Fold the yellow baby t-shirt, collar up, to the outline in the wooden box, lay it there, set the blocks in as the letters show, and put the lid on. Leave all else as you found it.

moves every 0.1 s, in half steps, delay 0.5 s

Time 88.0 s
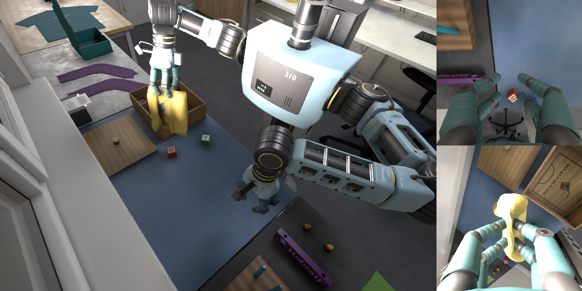C551 R461614396492596474535527590001t517491631i519508631m481509632r481492631e457590481 L529642316500600500439500579026t519521631i519479631m481479631r481521631e603592297

R482498543504522500500
R483500539503518499500
R485500535503514499500
R486502534503512499500
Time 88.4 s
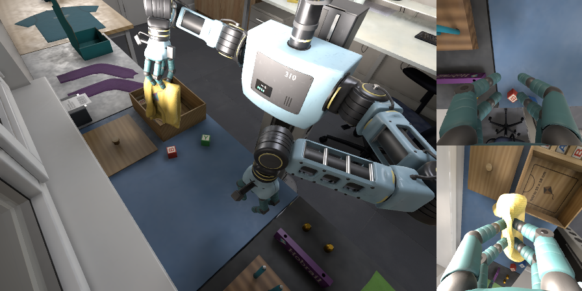C551 R456614405489597480551523583001t518491631i519508631m481510632r481492631e460593486 L529642316500600500439500579026t519521631i519479631m481479631r481521631e603592297

R490502531503512499500
R491502530503512499500
R493502526501512498500
R492502524501510498500
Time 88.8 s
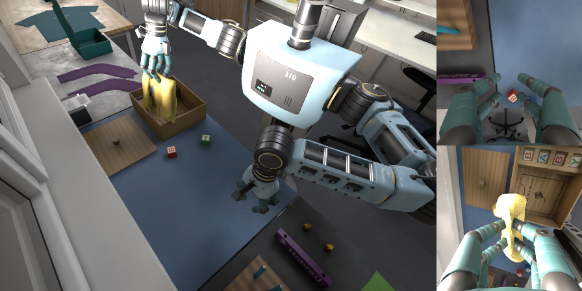C551 R452614414487598484564521574001t518491631i519508631m481510632r481492631e463596490 L529642316500600500439500579026t519521631i519479631m481479631r481521631e603592297

R493502522501510498500
R494502520503508499500
R496502518502508501500
R495502516502508501500
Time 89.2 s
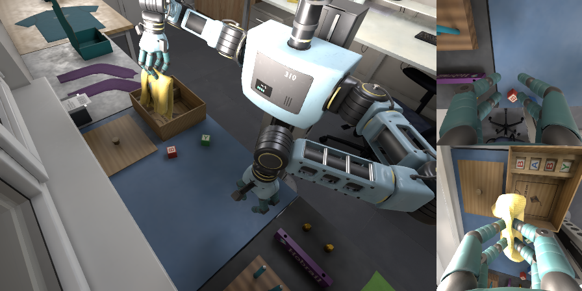C551 R450615419487598486569519570001t518491631i519508631m481510632r481492631e465598493 L529642316500600500439500579026t519521631i519479631m481479631r481521631e603592297

R497500512500508500500
R498500511
R500500507500504500500
hold
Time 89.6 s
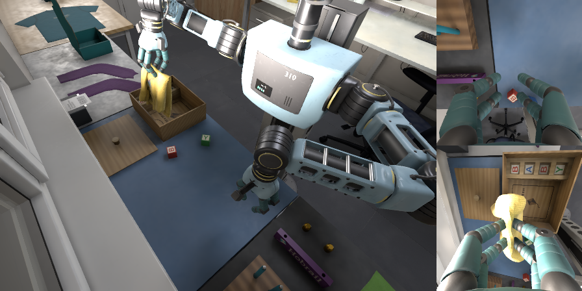C551 R448615423487598488573518566001t518491631i519508631m481510632r481492631e467599495 L529642316500600500439500579026t519521631i519479631m481479631r481521631e603592297

hold
hold
hold
hold
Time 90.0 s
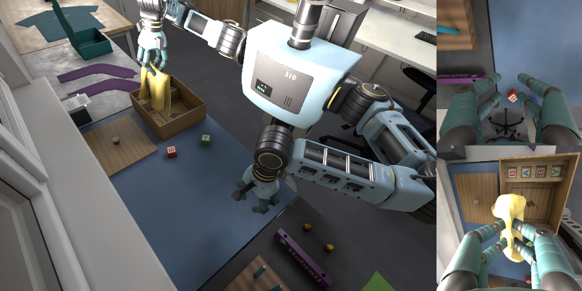C551 R447616425487598488575518564001t518491631i519508631m481510632r481492631e468600496 L529642316500600500439500579026t519521631i519479631m481479631r481521631e603592297

R504498500
hold
hold
hold
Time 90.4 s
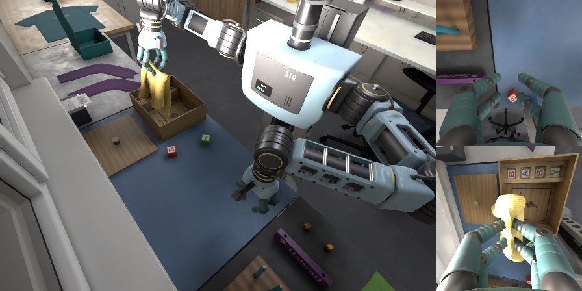C551 R447616425486598489576518563001t518491630i519508631m481510632r481492631e468600496 L529642316500600500439500579026t519521631i519479631m481479631r481521631e603592297

hold
hold
hold
hold
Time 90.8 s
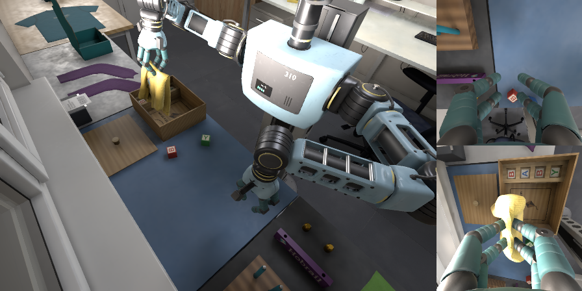C551 R447616425486598489576518563001t518491630i519508631m481510632r481492631e468600496 L529642316500600500439500579026t519521631i519479631m481479631r481521631e603592297

hold
hold
hold
hold
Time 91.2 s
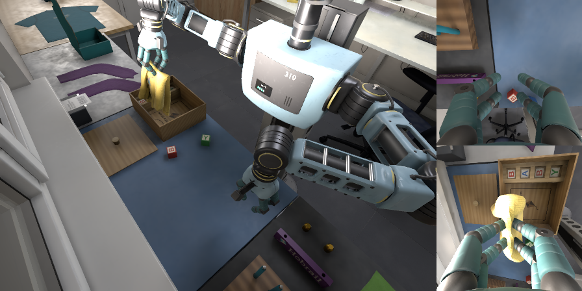C551 R447616425486598489576518563001t518491630i519508631m481510632r481492631e468600496 L529642316500600500439500579026t519521631i519479631m481479631r481521631e603592297

R505498503501500498500
R508498505
R512500507502500497500
R514500511e500508500 Le498500499
R516500512504500498500
R516502512505500496500
R516504512
R516504512504500493500
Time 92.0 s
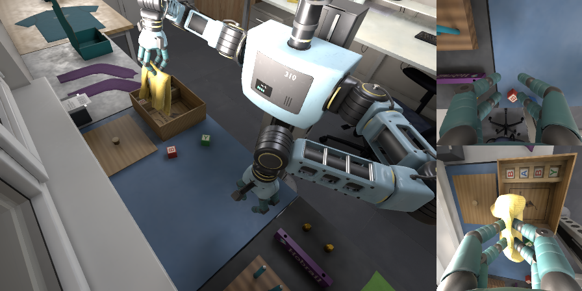C551 R448616426487599489576517563001t518491630i519508631m481510632r481492631e468600496 L529642316500600500439500579026t519521631i519479631m481479631r481521631e603592297

R516504512504500493500
R514506511504500493500
R511508509506502494500
R508510505506502494500
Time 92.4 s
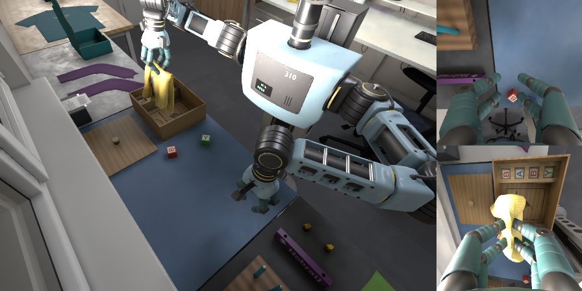C551 R450616427489599491576514564001t518491630i519508631m481510632r481492631e469601496 L529642316500600500439500579026t519521631i519479631m481479631r481521631e603592297

R505516503506500494500
R503522502504500493500
R502530501504500493500
R502534501506500494500r500532478
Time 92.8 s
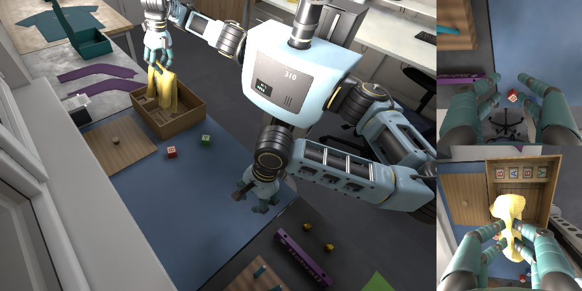C551 R453618430493600494576509564001t518491630i519509632m481510632r481493631e469602497 L529642316500600500439500579026t519521631i519479631m481479631r481521631e603592297

R503534499506500494500
R501532498
R498530496
R493528493
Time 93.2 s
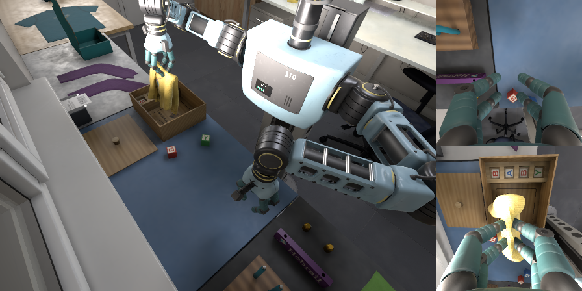C551 R453621430497600497577505564001t518491630i519509632m481510632r481493631e469602497 L529642316500600500439500579026t519521631i519479631m481479631r481521631e603592297

R489526488500500500500
R485524486
R483522485
R485520486
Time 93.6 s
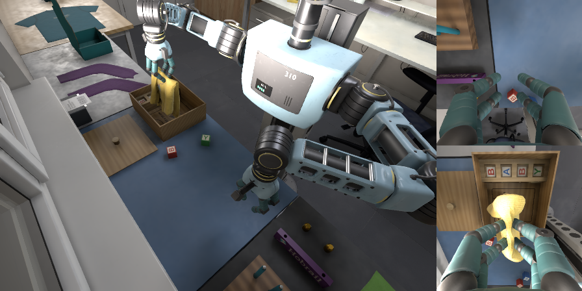C551 R453627430500600500577500564001t518491630i519509632m481510632r481493631e470602498 L529642316500600500439500579026t519521631i519479631m481479631r481521631e603592297

R487518490
R489516491
R491512492
R494510491
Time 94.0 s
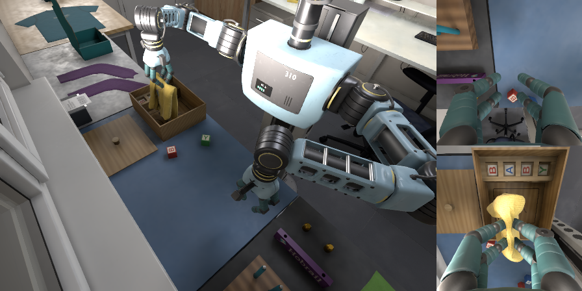C551 R450632427500600500577500564001t518491630i519509632m481510632r481493631e469602497 L529642316500600500439500579026t519521631i519479631m481479631r481521631e603592297

R494508491
R494508494
R496506495
R497506498
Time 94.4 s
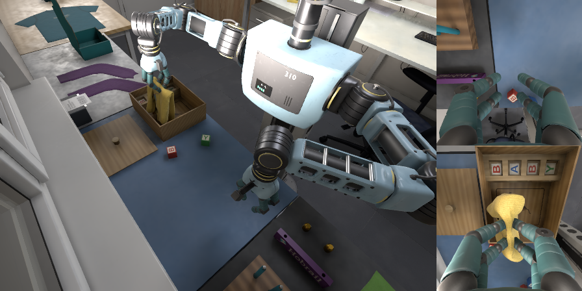C551 R448635426500600500577500564001t518491630i519509632m481510632r481493631e468601496 L529642316500600500439500579026t519521631i519479631m481479631r481521631e603592297

hold
hold
hold
R503498499
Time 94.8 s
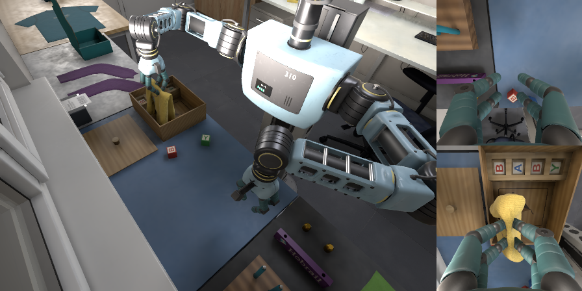C551 R446637424500600500577500564001t518491630i519509632m481510632r481493631e467601495 L529642316500600500439500579026t519521631i519479631m481479631r481521631e603592297

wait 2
R496498495498500503500
R489496491493500507500
R487494487491500511500
R487494487490500513500
R489496488490500513500
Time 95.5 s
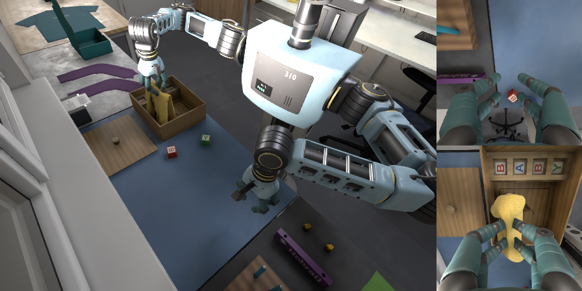C551 R446637424500600500577500564001t518491630i519509632m481510632r481493631e467601495 L529642316500600500439500579026t519521631i519479631m481479631r481521631e603592297

R490498489490500513500
R493498493490500513500
R494498494490500513500
R498498496490500513500
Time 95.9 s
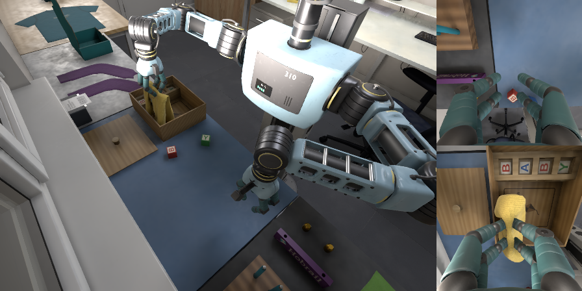C551 R444637422495600496576507564001t518491630i519509632m481510632r481493631e468601495 L529642316500600500439500579026t519521631i519479631m481479631r481521631e603592297

R499498497491500511500
R500500500493502507500
R503504502
R505508503
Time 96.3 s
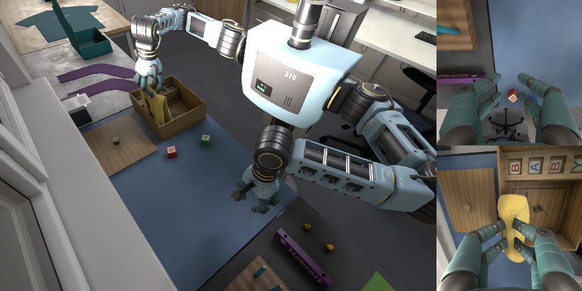C551 R442636420488599490576516564001t518491630i519508631m481510632r481493631e469602497 L529642316500600500439500579026t519521631i519479631m481479631r481521631e603592297

R507510504499500502500
R507512504
R508512505
R509510508501500498500
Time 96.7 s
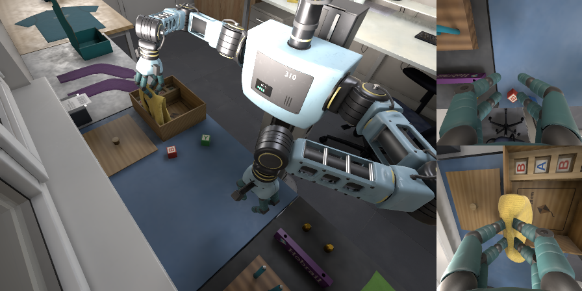C551 R441637420483598486575522562001t518491630i519508631m481510632r481492631e471603499 L529642316500600500439500579026t519521631i519479631m481479631r481521631e603592297

R511508509503500495500
R514506511504500493500
R518506513506500494500
R519504514506500494500
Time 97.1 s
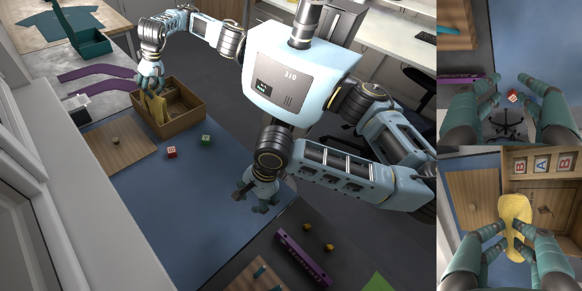C551 R442639420482597485575523562001t518491630i519508631m481510632r481492631e473603500 L529642316500600500439500579026t519521631i519479631m481479631r481521631e603592297

R521504515506500494500
R523504517504500493500
R523506517504500493500e508510505
R521506515504500493500
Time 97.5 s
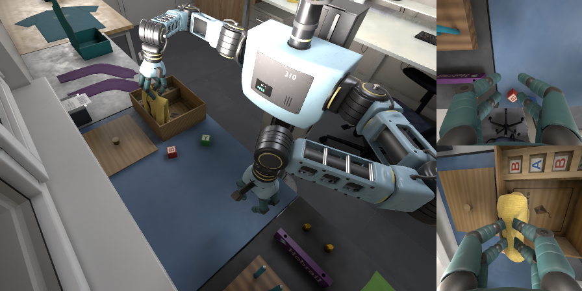C551 R444640422485598487575519563001t518491630i519508631m481510632r481493631e473603501 L529642316500600500439500579026t519521631i519479631m481479631r481521631e603592297

R519506514506500494500
R518508513506500494500
R516508512506500494500
R514510511504500493500
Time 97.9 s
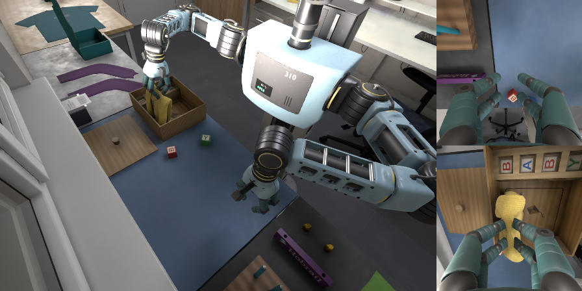C551 R447641425489599490576515563001t518491630i519508631m481510632r481493631e475604502 L529642316500600500439500579026t519521631i519479631m481479631r481521631e603592297

R514510511504500493500
R514512511506500494500
R514512511505500496500
R514514511505500496500
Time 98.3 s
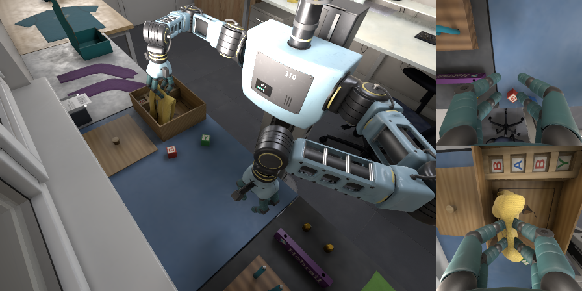C551 R450643427493600494576510564001t518491630i519508631m481510632r481493631e476605502 L529642316500600500439500579026t519521631i519479631m481479631r481521631e603592297

R514514511503502495500
R513516510503502495500
R514516508503500495500
R512518507506500494500
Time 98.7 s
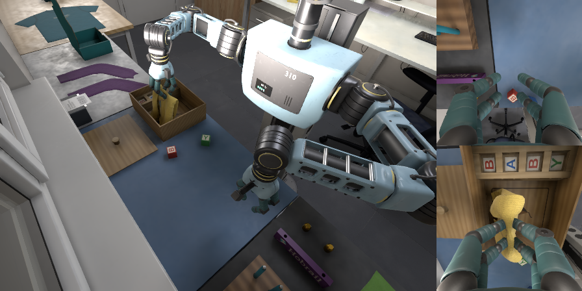C551 R452645429496600496576505564001t518491630i519509632m481510632r481493631e477605503 L529642316500600500439500579026t519521631i519479631m481479631r481521631e603592297

R512518507506500494500
R509518508505500496500
R509518508503500495500
R508512505
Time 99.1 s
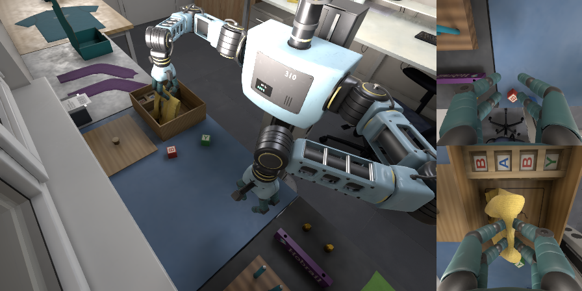C551 R454648431499600498577502564001t518491630i519509632m481510632r481493631e478605504 L529642316500600500439500579026t519521631i519479631m481479631r481521631e603592297

hold
hold
hold
hold
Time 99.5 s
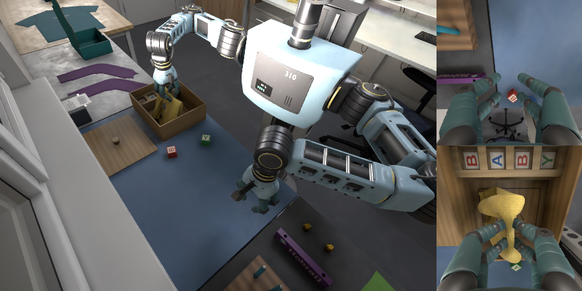C551 R456651432502600501577498564001t518491630i519509632m481510632r481493631e478605504 L529642316500600500439500579026t519521631i519479631m481479631r481521631e603592297

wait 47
R503502502503500499500
R507506504
R507508507504500498500
R509510508503500495500
R511512509504500493500
R514514508505500492500
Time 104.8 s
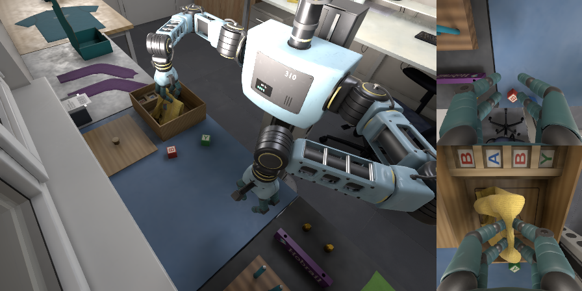C551 R456652432503600502577496564001t518491630i519509632m481510632r481493631e478605504 L529642316500600500439500579026t519521631i519479631m481479631r481521631e603592297

R515516510507500493500
R514518511507500493500
R514518511508500491500
R516520512508500491500
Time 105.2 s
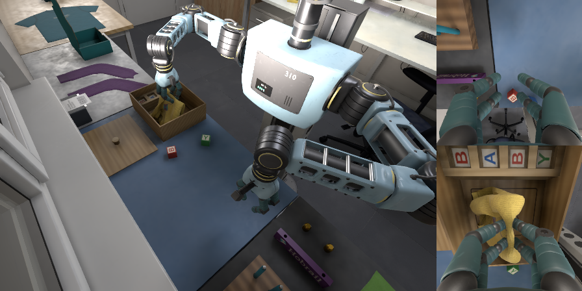C551 R458654434505600504576493564001t518491630i519509632m481510632r481493631e478605504 L529642316500600500439500579026t519521631i519479631m481479631r481521631e603592297

R516520512509500489500e493506496
R516520512509500489500e493506496
R516520512509500489500e492500495
R518522513508500491500e495496497
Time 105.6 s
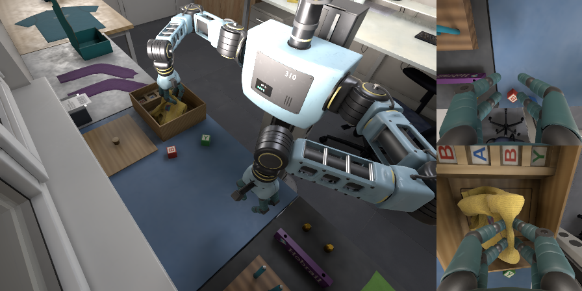C551 R460657435509599508576488564001t518491630i519509632m481510632r481493630e478604504 L529642316500600500439500579026t519521631i519479631m481479631r481521631e603592297

R518522513508500491500
R518522513507500493500
R518522513507500493500
R516522512507502493500
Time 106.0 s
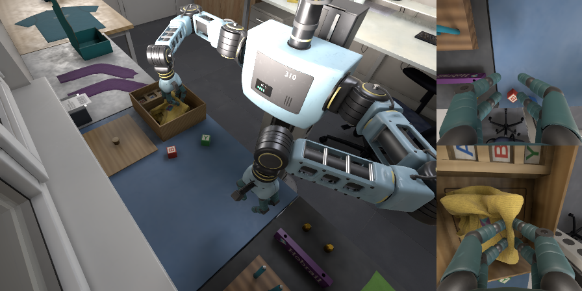C551 R462661438517598513575479563001t518491630i519509632m481510632r481493630e477605503 L529642316500600500439500579026t519521631i519479631m481479631r481521631e603592297

R514520511507502493500
R514518511507500493500
R513516510507500493500
R510516506506500494500
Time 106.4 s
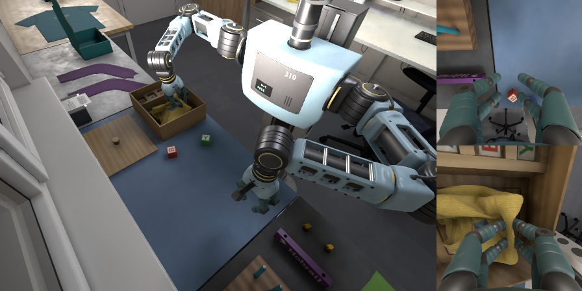C551 R465664440521596517574473562001t518491630i519509632m481510632r481493630e476604503 L529642316500600500439500579026t519521631i519479631m481479631r481521631e603593297

R508514505503500495500
R507512504502500497500
R507510504
R505508503
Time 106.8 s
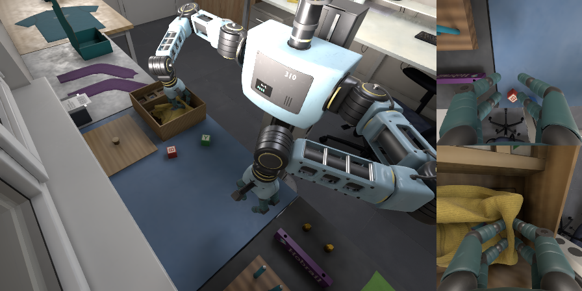C551 R467668442525595521573467561001t518491630i519509632m481510632r481493630e476604502 L529642316500600500439500579026t519521631i519479631m481479631r481521631e603593297

R503506502
R503506502501500498500
hold
R503504502
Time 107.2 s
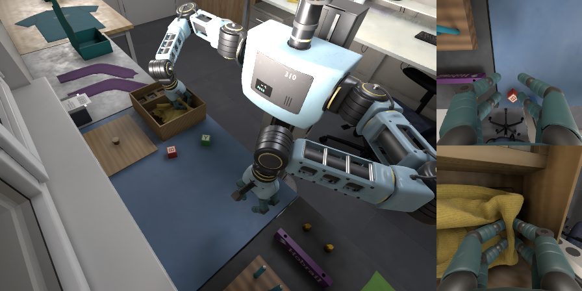C551 R468670442528593523571464560001t518491630i519509632m481510632r481493630e475603502 L529642316500600500439500579026t519521631i519479631m481479631r481521631e603593297

hold
hold
hold
R500500500
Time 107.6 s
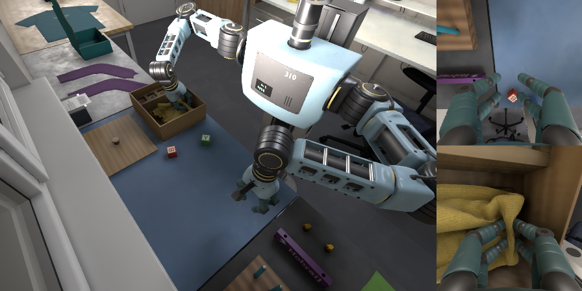C551 R469672443529593523571463560001t518491630i519509632m481510632r481493630e474603501 L529642316500600500439500579026t519521631i519479631m481479631r481521631e603593297

R498500499499500502500
R499500497497500505500
R498500496496500507500
R498500496496500507500
R496500495495500504500
R498502496495500504500
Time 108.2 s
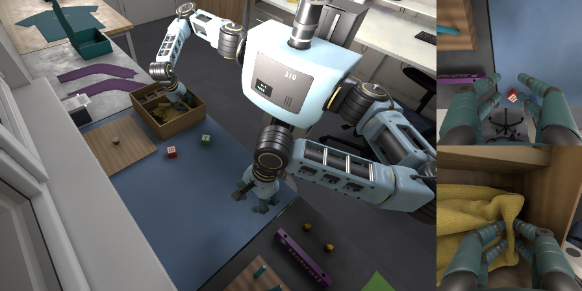C551 R469672443529593523571463560001t518491630i519509632m481510632r481493630e474603501 L529642316500600500439500579026t519521631i519479631m481479631r481521631e603593297

R497502498
R500500500498500503500
hold
hold
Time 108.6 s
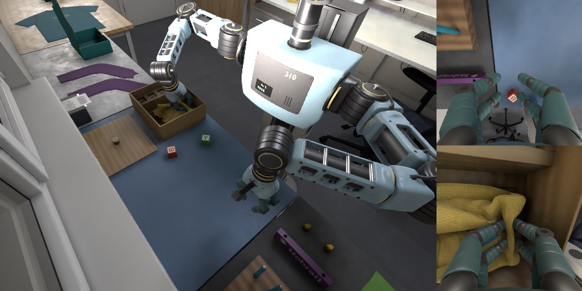C551 R468672442526594521572467561001t518491630i519509632m481510632r481493630e475603502 L529642316500600500439500579026t519521631i519479631m481479631r481521631e603593297

hold
hold
hold
R500500500
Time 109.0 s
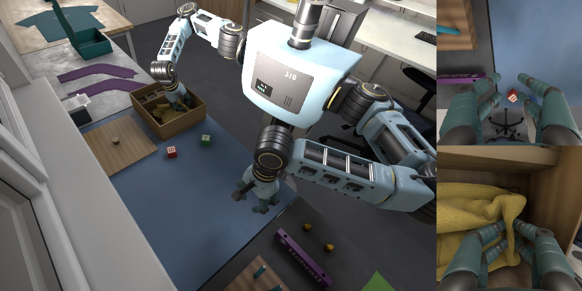C551 R467673442524595520573469561001t518491630i519509632m481510632r481493630e476603502 L529642316500600500439500579026t519521631i519479631m481479631r481521631e603593297

R498498499501500498500t501517491i500472482m500471482r500526484
R499496497502500497500t501503497i500490493m500489493r500508495
R499496497t501489500i500509498m500508498r500489500
R498494499504502498500t501486501i500514500m500513499r500484501
R500494500t500485501i500516500m500514500r500482501
R500492500504500498500t500491501i500511501m500509501r500489501
R501492498t500494500i500504500m500503500r500494500
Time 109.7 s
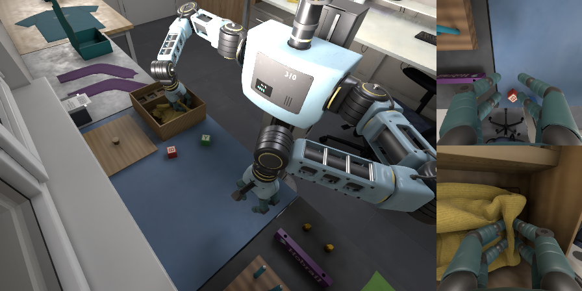C551 R467672442524595520573469561001t518491630i519509632m481510632r481493630e475603502 L529642316500600500439500579026t519521631i519479631m481479631r481521631e603593297

R500490500
R502488501501500498500t500502500i500495499m500495499r500504499
R502486501t500509498i500488497m500488497r500513497
R503486499t500515496i500479493m500479493r500522493
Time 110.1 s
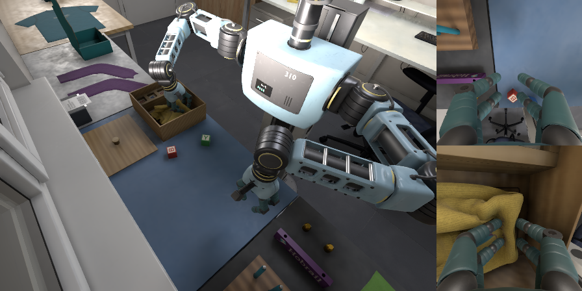C551 R467672441526594521573467560029t519477631i519522631m481522631r481479631e474603501 L529642316500600500439500579026t519521631i519479631m481479631r481521631e603593297

R501484498t500516495i500479492m500479492r500522492
R501482498t500495502i500509503m500510503r500491503
R500478500
R500476500
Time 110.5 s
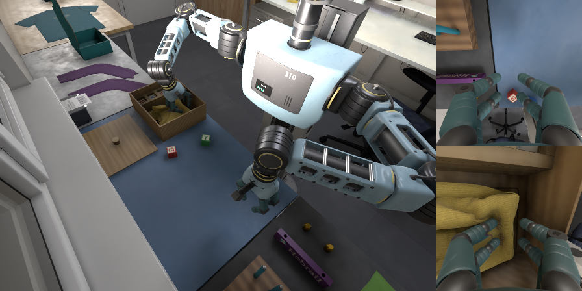C551 R466670441527594522572465560033t519474631i519523631m481523631r481476631e474603501 L529642316500600500439500579026t519521631i519479631m481479631r481521631e603593297

R498474499
R498472499e502508501
R499470497499500502500m500501500r500498500
R499468497
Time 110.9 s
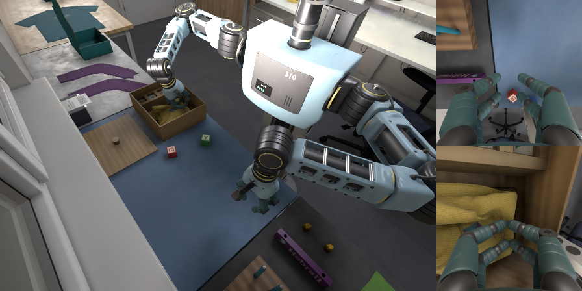C551 R466668441527594522572465560002t519488627i519506625m481507627r481493626e474603501 L529642316500600500439500579026t519521631i519479631m481479631r481521631e603593297

R498468496499500502500
R496468495498500503500
R493470493494500506500
R490468494493500507500
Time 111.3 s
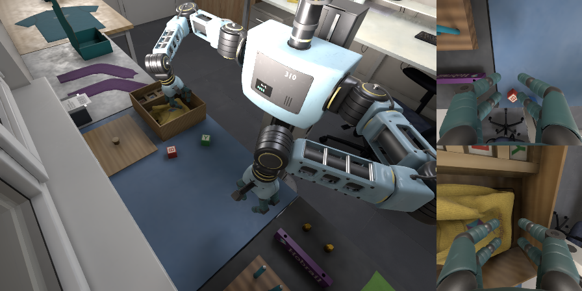C551 R466663441527594522572465560029t519477631i519522631m481523631r481478631e474604501 L529642316500600500439500579026t519521631i519479631m481479631r481521631e603592297

R485468490492500509500
R482468487492500509500
R479468485492500509500
R476466482491500511500
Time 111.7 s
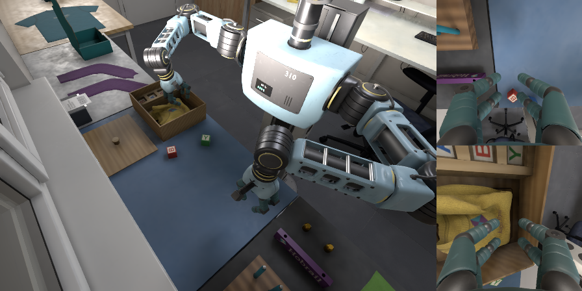C551 R465658440526594521572467560029t519477631i519523631m481523631r481477631e474604501 L529642316500600500439500579026t519521631i519479631m481479631r481521631e603592297

R472464480493500512500
R469464478493500512500
R467464477491500511500
R467466477492500509500
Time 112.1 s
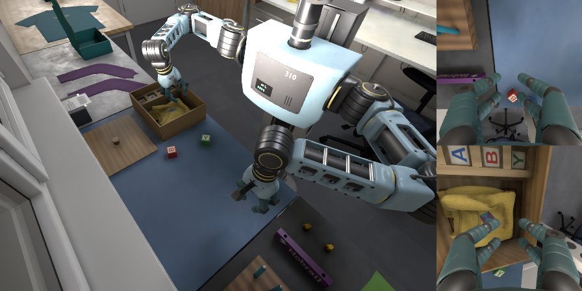C551 R463653438521596517574473562029t519477631i519523631m481523631r481477631e475604501 L529642316500600500439500579026t519521631i519479631m481479631r481521631e603592297

R477476483494500506500
hold
hold
R502498501499500502500
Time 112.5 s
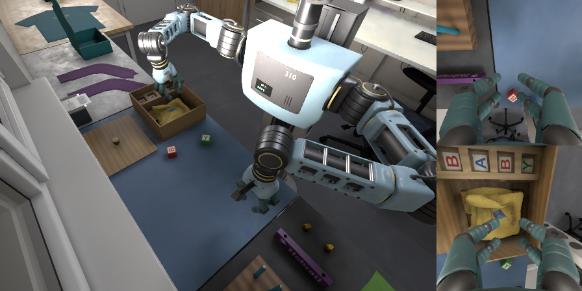C551 R457646434514598512575481563029t519477631i519523631m481523631r481477631e472603499 L529642316500600500439500579026t519521631i519479631m481479631r481521631e603592297

hold
hold
R499516494496500502500
R496534488493500503500
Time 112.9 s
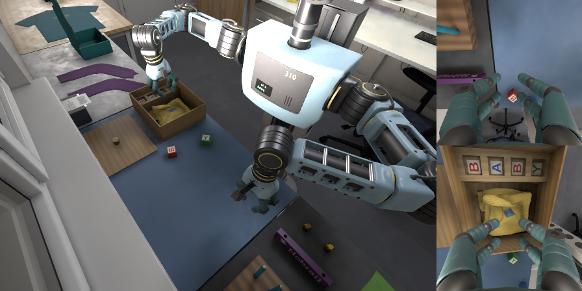C551 R453643432511599509576486564029t519477631i519523631m481523631r481477631e470602498 L529642316500600500439500579026t519521631i519479631m481479631r481521631e603592297

R493544484489500503500
R493546484489500503500
R495544485489502503500
R495542485488502504500
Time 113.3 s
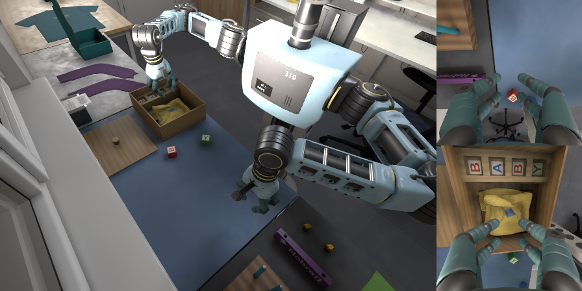C551 R453643432511599508576486564029t519477631i519523631m481523631r481477631e471602498 L529642316500600500439500579026t519521631i519479631m481479631r481521631e603592297

R496538488488500504500e511512509
R496536491486500503500
R497532493488500504500
R500530496489502503500
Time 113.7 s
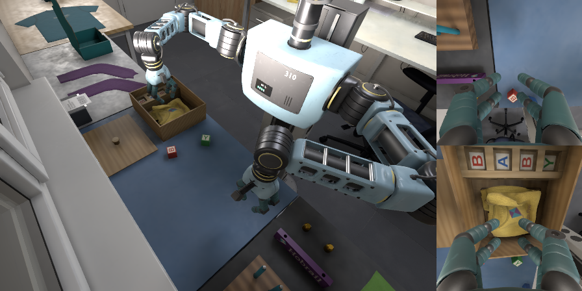C551 R451649429510599504576490564029t519477631i519523631m481523631r481477631e471602499 L529642316500600500439500579026t519521631i519479631m481479631r481521631e603592297

R501526498490500501500
R500526500
R499524502494500499500
R499524502495500497500
